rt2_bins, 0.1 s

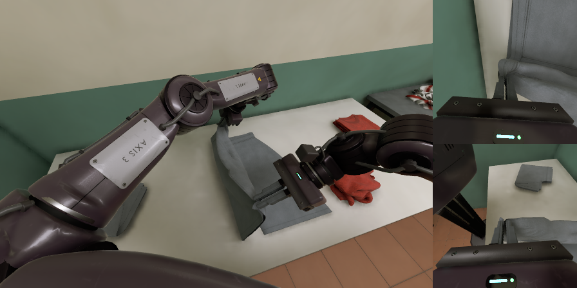R 307 -44 262, -37 67 -64, 88 48 0, 6. L 662 130 161, 15 40 -90, -82 -46 -34, 3. Base. Head 14 49. Camera 132 19 644, 64 16 -75, 25 -97 0

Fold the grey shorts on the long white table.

0 128 127 128 128 128 128 240 128 127 128 128 128 128 252 138 111 128 128 128
